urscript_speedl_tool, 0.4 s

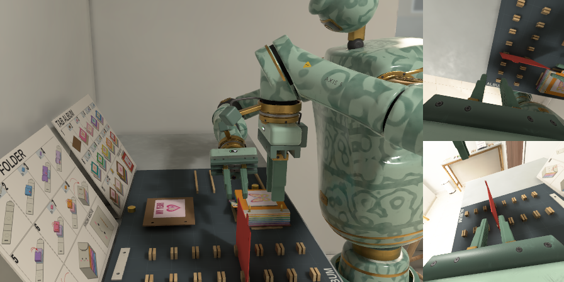R 57 358 870, 4 47 -88, -100 4 -3, 24. L 108 267 662, 0 100 1, -7 -1 100, 30. Base. Camera 1266, 0 26 96, 100 0 0

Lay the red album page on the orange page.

speedl(in_tool([0.007, 0.003, 0.074, 0.05, 0.06, -0.09]), a=5) # right
rq_move(200) # right
speedl(in_tool([0.000, 0.000, 0.000, 0.00, 0.00, 0.00]), a=5) # left
rq_move(186) # left
set_base([0.000, 0.000, 0.000])
